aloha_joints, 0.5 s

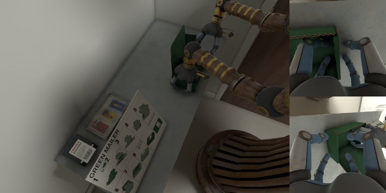R joints 9 24 4 55 35 -100 -74, 637 -184 92, -17 65 -74, 54 69 48, 88, tips 0 -54 179, 54 0 178, 0 54 179, -54 0 179. L joints -55 18 47 70 -19 -84 -18, 595 57 23, 0 10 -100, -86 50 5, 71, tips 0 39 179, 46 -6 177, 0 -52 178, -38 0 178. Torso joints 654. Base. Camera 274 614 972, 40 -31 -86, -70 -71 -7
[-0.962, 0.319, 0.816, 1.219, -0.328, -1.465, -0.317, 0.36, 0.000, 0.039, 0.179, 0.046, -0.006, 0.177, 0.000, -0.052, 0.178, -0.038, 0.000, 0.178, 0.161, 0.421, 0.076, 0.959, 0.618, -1.738, -1.289, 0.45, 0.000, -0.054, 0.179, 0.054, 0.000, 0.178, 0.000, 0.054, 0.179, -0.054, 0.000, 0.179, 0.654, 0.000, 0.000, 0.000]

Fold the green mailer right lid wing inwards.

[-0.929, 0.352, 0.813, 1.130, -0.390, -1.452, -0.296, 0.49, 0.000, 0.039, 0.179, 0.069, 0.004, 0.181, -0.015, -0.077, 0.182, -0.038, 0.000, 0.178, 0.161, 0.425, 0.076, 0.953, 0.617, -1.737, -1.288, 0.45, 0.000, -0.054, 0.179, 0.054, 0.000, 0.178, 0.000, 0.054, 0.179, -0.053, 0.000, 0.179, 0.653, 0.000, 0.000, 0.000]
